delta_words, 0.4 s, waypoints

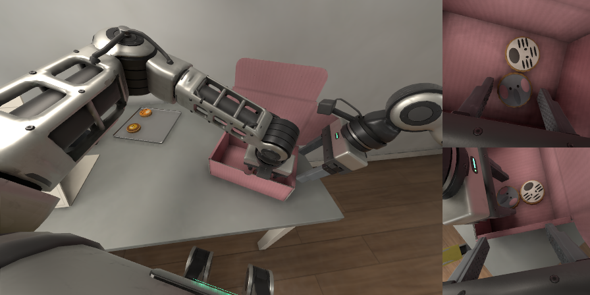R 216 313 230, -39 91 16, 38 0 92, 84. L 129 384 255, 13 94 31, 92 0 -39, 66. Base. Head 15 48. Camera 420, 0 74 67, 100 0 0

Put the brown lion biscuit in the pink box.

R up 1 L left 45 up 89 away 22 ccw 3 B500500500
